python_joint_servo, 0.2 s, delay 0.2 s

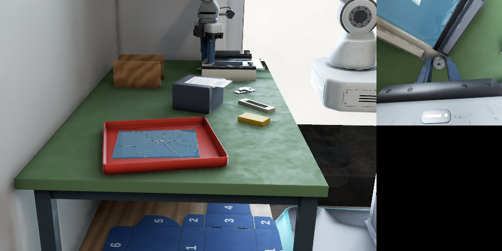R joints 6 27 116 0 37 -45, 526 -50 75, -1 0 -100, -62 78 1, 28. Torso joints 484. Base. Camera 435 1506 402, 9 -93 -34, -99 -10 0
arm.servo_j([0.107, 0.480, 2.018, 0.002, 0.652, -0.778])
arm.gripper.move(0.028)
torso.move(0.484)
base.move(0.000, 0.000, 0.000)

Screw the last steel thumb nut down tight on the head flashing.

arm.servo_j([0.105, 0.478, 2.021, -0.007, 0.650, -1.744])
